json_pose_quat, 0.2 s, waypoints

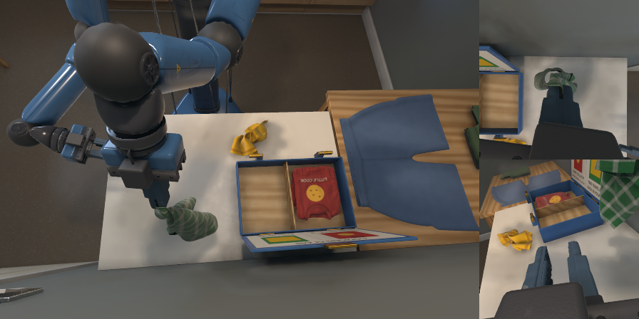R 498 -221 273, 20 95 -24, 98 -20 0, 22. L 680 -34 537, 47 0 -88, -15 -99 -8, 2. Base. Camera 751 64 947, -31 9 -95, 6 100 7
{"right": {"position": [0.498, -0.221, 0.273], "rotation": [0.390, -0.612, -0.497, -0.476], "gripper": 0.022}, "left": {"position": [0.680, -0.034, 0.537], "rotation": [0.020, -0.966, 0.081, -0.243], "gripper": 0.002}, "base": [0.000, 0.000, 0.000]}

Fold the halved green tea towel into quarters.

{"right": {"rotation": [0.388, -0.612, -0.496, -0.478]}, "left": {"position": [0.683, -0.034, 0.536], "rotation": [0.038, -0.960, 0.150, -0.232], "gripper": 0.000}}
